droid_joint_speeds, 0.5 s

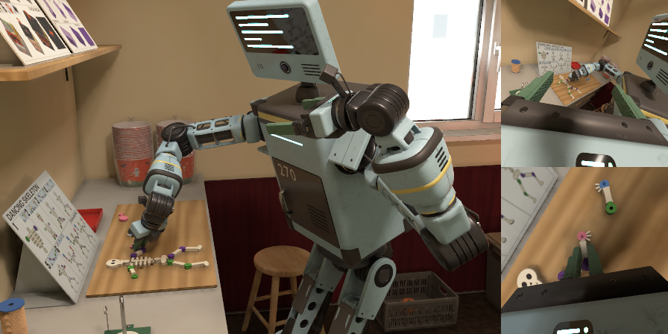R joints 98 40 -111 99 -129 90 138, 499 -327 847, 21 -55 -81, -93 -36 0, 13. L joints 44 69 28 113 -39 78 -9, 335 336 1354, 30 -94 -16, -90 -33 27, 110. Torso joints 471. Base. Camera 868 1186 1528, -44 -86 -27, -89 46 -2

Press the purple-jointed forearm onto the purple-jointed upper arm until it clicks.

[-0.01, 0.00, 0.00, -0.01, 0.00, -0.01, 0.00, 0.74, 0.00, 0.00, 0.00, 0.00, 0.00, 0.00, 0.00, 0.00, 0.000, 0.000, 0.000, 0.000]
